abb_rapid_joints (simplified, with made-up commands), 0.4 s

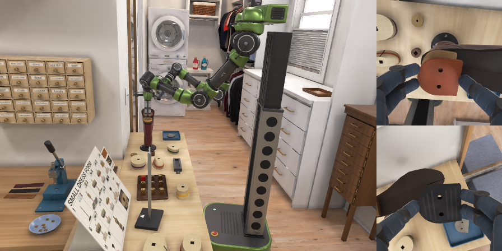R joints 5 11 110 45 -90 91, 621 -182 316, 51 4 -86, -6 -100 -8, 52, tips 0 -35 145, 12 34 146, -12 34 146. L joints -13 30 79 36 -90 120, 639 25 261, 1 0 -100, 19 -98 0, 52, tips 0 35 145, 12 -34 146, -12 -34 146. Torso joints 777. Base. Camera 255 1651 770, 7 -94 -33, -99 -9 5
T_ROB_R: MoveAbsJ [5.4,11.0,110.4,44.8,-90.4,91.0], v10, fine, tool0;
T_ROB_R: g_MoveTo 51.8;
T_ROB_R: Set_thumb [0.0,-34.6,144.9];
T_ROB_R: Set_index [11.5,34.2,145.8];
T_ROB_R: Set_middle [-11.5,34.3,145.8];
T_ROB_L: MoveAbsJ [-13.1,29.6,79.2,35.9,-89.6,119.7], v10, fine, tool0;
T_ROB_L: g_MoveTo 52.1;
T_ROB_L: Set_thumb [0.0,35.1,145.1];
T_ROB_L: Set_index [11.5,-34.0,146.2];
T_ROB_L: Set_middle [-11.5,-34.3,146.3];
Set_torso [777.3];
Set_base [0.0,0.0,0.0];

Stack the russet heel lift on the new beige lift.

T_ROB_R: MoveAbsJ [5.4,11.1,110.4,44.8,-90.4,90.9], v10, fine, tool0;
T_ROB_R: g_MoveTo 36.8;
T_ROB_R: Set_thumb [0.0,6.3,129.5];
T_ROB_R: Set_index [11.5,-0.8,133.3];
T_ROB_R: Set_middle [-11.5,-0.7,133.8];
T_ROB_L: MoveAbsJ [-12.9,30.2,77.6,35.9,-89.2,119.2], v20, fine, tool0;
T_ROB_L: g_MoveTo 37.3;
T_ROB_L: Set_thumb [0.0,26.7,144.0];
T_ROB_L: Set_index [11.5,-27.4,145.2];
T_ROB_L: Set_middle [-11.5,-26.6,145.3];
